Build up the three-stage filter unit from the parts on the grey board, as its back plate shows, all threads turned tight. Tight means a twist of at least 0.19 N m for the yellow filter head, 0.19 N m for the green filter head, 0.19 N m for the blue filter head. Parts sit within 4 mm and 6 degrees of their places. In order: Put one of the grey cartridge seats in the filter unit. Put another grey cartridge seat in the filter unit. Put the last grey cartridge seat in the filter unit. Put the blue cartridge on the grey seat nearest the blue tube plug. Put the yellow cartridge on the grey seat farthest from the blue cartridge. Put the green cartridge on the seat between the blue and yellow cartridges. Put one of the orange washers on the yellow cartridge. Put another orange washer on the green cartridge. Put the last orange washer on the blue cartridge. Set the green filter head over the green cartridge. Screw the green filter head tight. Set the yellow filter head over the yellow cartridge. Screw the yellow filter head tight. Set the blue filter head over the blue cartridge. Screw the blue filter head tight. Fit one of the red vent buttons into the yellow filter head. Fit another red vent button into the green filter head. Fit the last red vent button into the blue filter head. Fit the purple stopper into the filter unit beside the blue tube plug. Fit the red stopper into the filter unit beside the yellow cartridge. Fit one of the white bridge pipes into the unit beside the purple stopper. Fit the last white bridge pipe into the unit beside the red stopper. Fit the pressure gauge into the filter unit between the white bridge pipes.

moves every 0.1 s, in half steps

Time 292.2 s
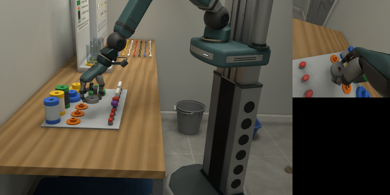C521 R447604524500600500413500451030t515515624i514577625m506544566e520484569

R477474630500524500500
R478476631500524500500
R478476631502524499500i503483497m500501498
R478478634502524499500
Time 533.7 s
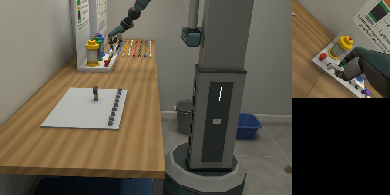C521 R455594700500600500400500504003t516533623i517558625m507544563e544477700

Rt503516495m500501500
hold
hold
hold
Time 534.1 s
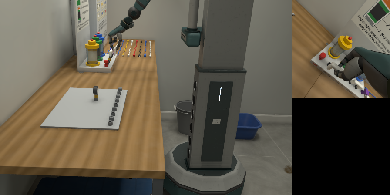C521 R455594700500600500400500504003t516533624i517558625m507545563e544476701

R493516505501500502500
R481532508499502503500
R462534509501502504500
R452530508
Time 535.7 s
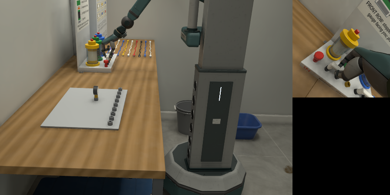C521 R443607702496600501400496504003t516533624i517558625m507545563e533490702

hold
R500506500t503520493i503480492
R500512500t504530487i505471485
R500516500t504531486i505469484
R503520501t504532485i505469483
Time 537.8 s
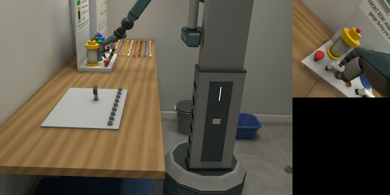C521 R443608702496600501400496504009t516529624i516561625m507545563e533491702

Ri499507500m500497505
Rt499498500i499504500m500499507
Rt500500501
Rm500500503
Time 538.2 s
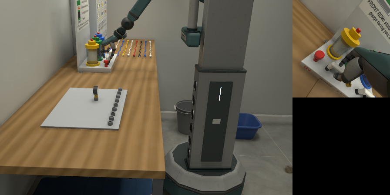C521 R443608702496600501400496504014t515526624i515567625m507543570e533491702

R500496500m499500502
R500480500m499500502
R506466501t500498500i500503500m500500502
R524464500m500500502
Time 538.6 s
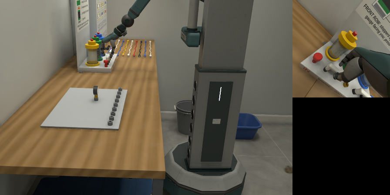C521 R444603702496600501400496504015t515525625i515569625m506543572e535488702

R544470497
R544472489498500501500m500501502
R532472480498498501500
R509466457500492500500
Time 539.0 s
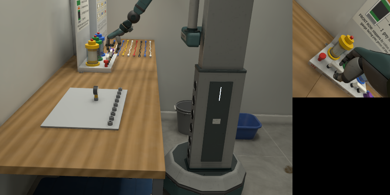C521 R452597699495600500400495503017t515524624i515570625m506543574e541480701

R489458435500488500500
R480458429500488500500
R481466438499490498500
R487476453500492500500
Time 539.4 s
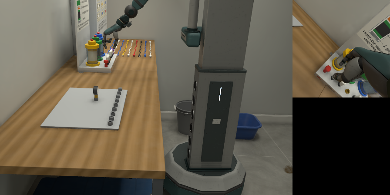C521 R448589685496600500400496494017t515524624i515570625m506543574e543477695

R491484470500494500500
R498492482
R500496493
hold
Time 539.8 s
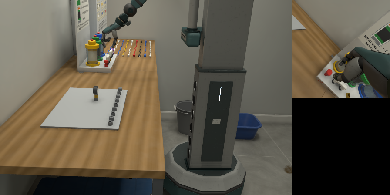C521 R447587682496600500400496492017t515524624i515570625m506543574e543477693

R500500500
hold
B496500500
B489500499
R500500500 B481500497
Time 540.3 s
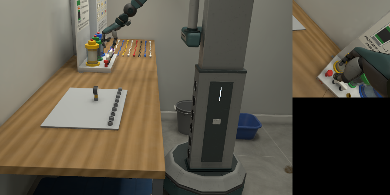C521 R447587681496600499400496492017t515524624i515570625m506543574e544477691

B473500496
B466500495
B459500493
B452500492
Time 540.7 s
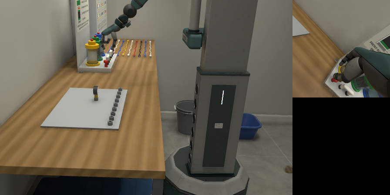C521 R448587669496600500400496494017t515524624i515570625m506543574e544477678

B447501491
B443501491
B438501492
B434500492
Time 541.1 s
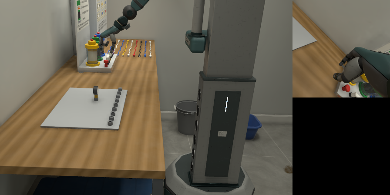C521 R448587648496600500400496497017t515524624i515570625m506543574e544477655

B432501491
B430501489
B429501490
B430501491
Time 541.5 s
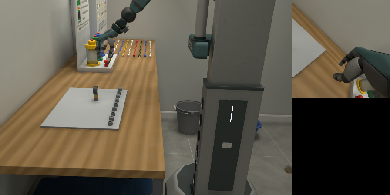C521 R448587622496600500400496500017t515524624i515570625m506543574e544477626

B431501490
B432501491
B435500492
B439500492
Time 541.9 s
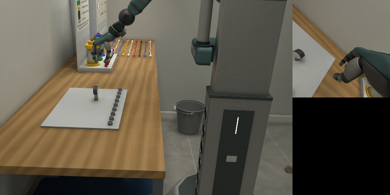C521 R446587597496600500400496502017t515524624i515570625m506543574e543477598

B443500491
B448501491
B455500492
B461500495
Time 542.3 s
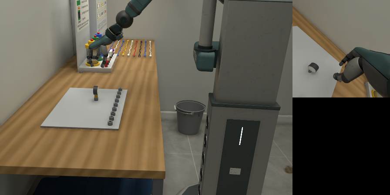C521 R445587578496600500400496505017t515524624i515570625m506543574e542477577

B468500496
B475500496
B482500497
B490500498
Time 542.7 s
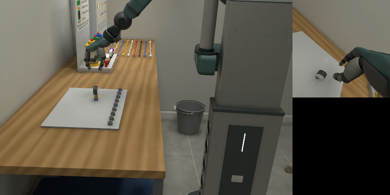C521 R444587568496600500400496506017t515524624i515570625m506543574e541477566

hold
hold
hold
hold
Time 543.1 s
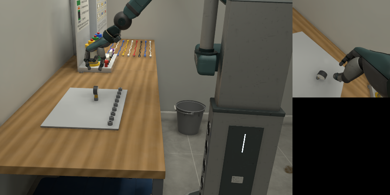C521 R444587568496600500400496506017t515524624i515570625m506543574e541477565

hold
hold
hold
R501516494
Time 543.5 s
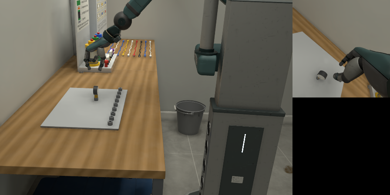C521 R444587567496600500400496506017t515524624i515570625m506543574e541477565

R502534489500498500500
R504550485
R504558485500498500500
R504562488500498500500
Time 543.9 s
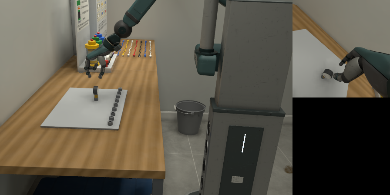C521 R445597565496600500400496505017t515524624i515570625m506543574e536482564

R502558492
R501550497
R502542499t500505500i500496500
R502532499
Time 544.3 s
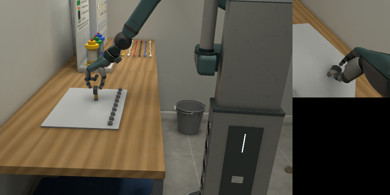C521 R445609564496600500400496504016t515525624i515570625m506543574e531489564

R500522500t500505500i500496500
Rt500505500i500496500
Rt500504500i500496500
Rt500504500i500496500
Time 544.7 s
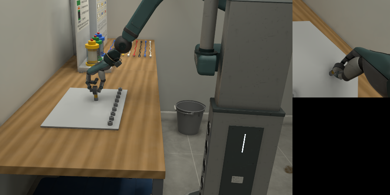C521 R445612564496600500400496504007t515531625i515564625m506543574e530491564

R502500499t500505500i500496500
Rt500501500i500499500
Rt501513496i502488496m500500498
Rt503525489i505476489m500500497
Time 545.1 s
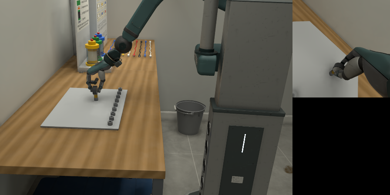C521 R445612564496600500400496504004t515533625i515562625m506544574e530491564

Rt504534483i506467484m500500497
R500496500m500500497
R500482500t508531485i499469484m500500497
R501462502t511530485m500500497
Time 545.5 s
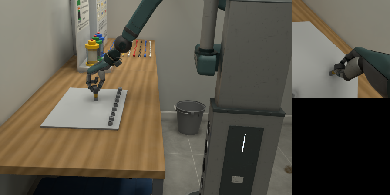C521 R445610564496600500400496504001t510536623i517561625m506544570e531490564

R505440511m500500497
R511428524500504500500
R522436546500508500500t510532484i505469484m500500497
R532452565500512500500
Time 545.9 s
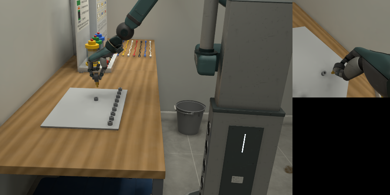C521 R447597569496600500400495508002t515535624i516561625m507544567e538480566

R534464567500512500500m500500497
R528472558500512500500
R519482542500508500500
R513488530502506499500t503532484m500501499
